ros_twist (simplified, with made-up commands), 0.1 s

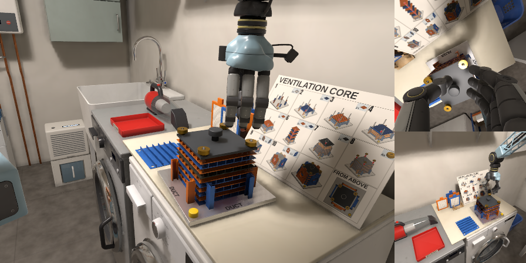R 601 -226 226, 0 0 -100, -81 -58 0, 34, tips 0 -30 175, 30 27 178, 0 28 178, -30 27 178. Base. Camera 92 -519 402, 71 60 -36, 65 -76 3

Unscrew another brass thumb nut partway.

twist: {linear: {x: 0.015, y: -0.041, z: -0.016}, angular: {x: -0.03, y: 0.02, z: -1.81}}
gripper: {position: 0.034}
thumb: {thumb_x: 0.000, thumb_y: 0.000, thumb_z: 0.000}
index: {index_x: 0.000, index_y: 0.000, index_z: 0.000}
middle: {middle_x: 0.000, middle_y: 0.000, middle_z: 0.000}
ring: {ring_x: 0.000, ring_y: 0.000, ring_z: 0.000}
cmd_vel: {linear: {x: 0.000, y: 0.000}, angular: {z: 0.00}}
